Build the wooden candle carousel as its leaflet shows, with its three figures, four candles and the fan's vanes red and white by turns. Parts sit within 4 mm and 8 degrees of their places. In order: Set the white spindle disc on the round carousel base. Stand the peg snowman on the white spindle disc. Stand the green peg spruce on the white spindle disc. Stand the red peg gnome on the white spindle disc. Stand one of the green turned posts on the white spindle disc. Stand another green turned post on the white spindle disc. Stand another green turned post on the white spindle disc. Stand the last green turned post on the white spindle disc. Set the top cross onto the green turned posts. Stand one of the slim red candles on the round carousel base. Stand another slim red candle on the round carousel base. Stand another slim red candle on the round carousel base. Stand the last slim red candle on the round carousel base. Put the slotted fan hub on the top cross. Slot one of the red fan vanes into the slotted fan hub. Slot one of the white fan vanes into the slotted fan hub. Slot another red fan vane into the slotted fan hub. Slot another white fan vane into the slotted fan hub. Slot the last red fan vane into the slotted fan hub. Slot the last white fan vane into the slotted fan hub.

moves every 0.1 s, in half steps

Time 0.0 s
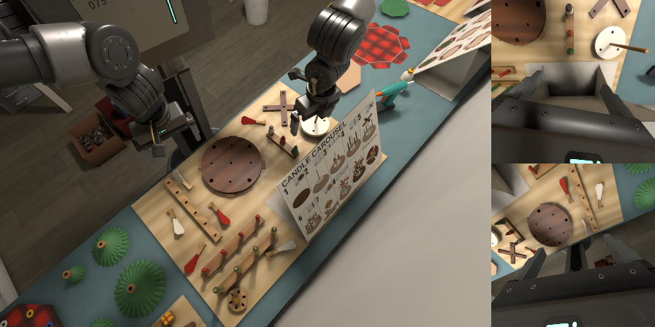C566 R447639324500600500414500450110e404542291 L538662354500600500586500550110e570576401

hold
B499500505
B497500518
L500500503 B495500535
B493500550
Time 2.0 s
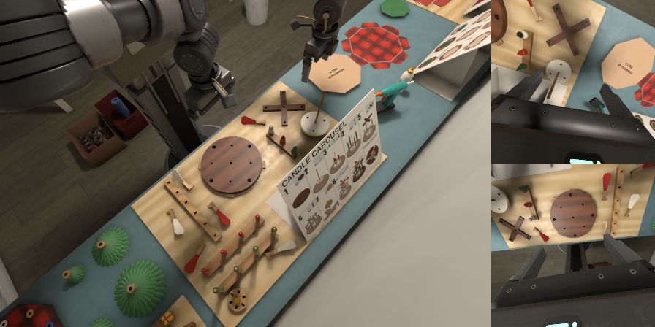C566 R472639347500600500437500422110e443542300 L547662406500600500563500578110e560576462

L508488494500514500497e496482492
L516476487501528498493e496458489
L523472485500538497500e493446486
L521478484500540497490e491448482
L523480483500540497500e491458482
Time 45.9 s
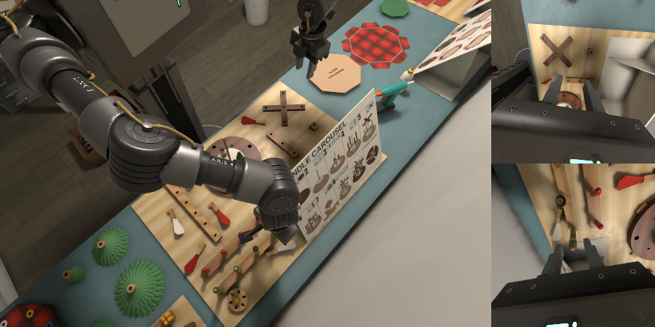C566 R508687282500600500431500572039e453591296 L536654397500600500557500418040e556562449

R500548500500500500500
R500536500
R500526500
R502514501
hold
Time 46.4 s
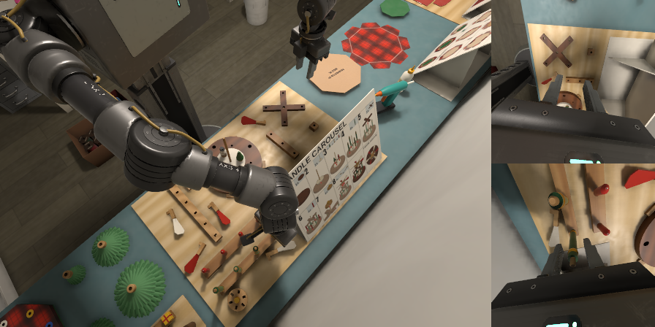C566 R508696282500600500431500572039e455598299 L536654397500600500557500418040e556562449

hold
R498500499500500500461
hold
hold
hold
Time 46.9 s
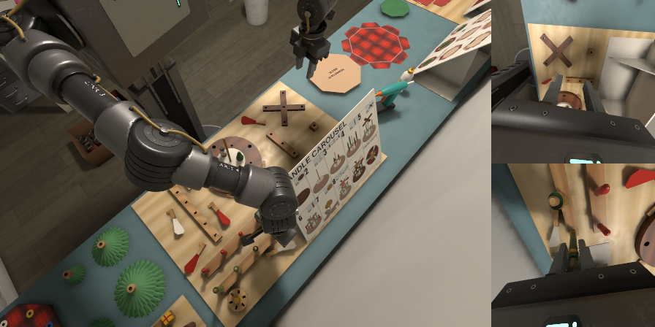C566 R508696282500600500431500572017e455598299 L536654397500600500557500418040e556562449

hold
hold
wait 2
R497464503
R492430506500502500500
R470414519500504500500
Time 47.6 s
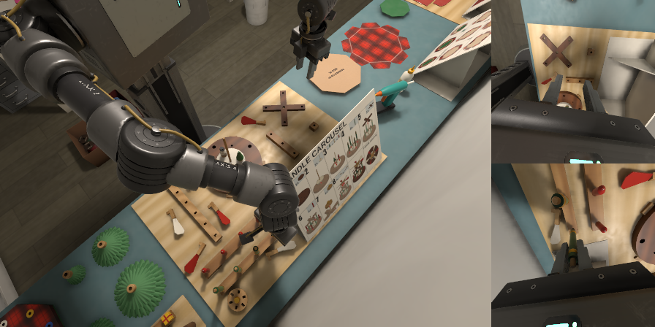C566 R508690282500600500431501572016e453592296 L536654397500600500557500418040e556562449

R446418536502508501500
R432420547502508501500
R428426557502510501500
R432440571502510501500
R440452586502510501500e466460479
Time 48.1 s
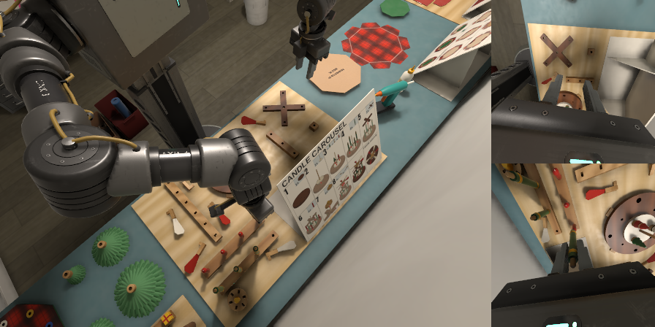C566 R492671294501600499437501577016e438577283 L536654397500600500557500418040e556562449

R450470599502510501500
R461486608502510501500
R471504614502510501500e530498520
R482512614502510501500e550490540
R498528614502510501500
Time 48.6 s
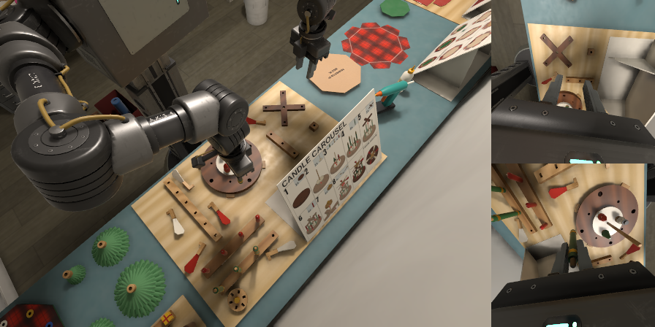C566 R483667321501600500444501583016e442572286 L536654397500600500557500418040e557561449

R510542608500512500500
R527550601500510500500
R536558588501510498500
R531560566
R519554540501504498500
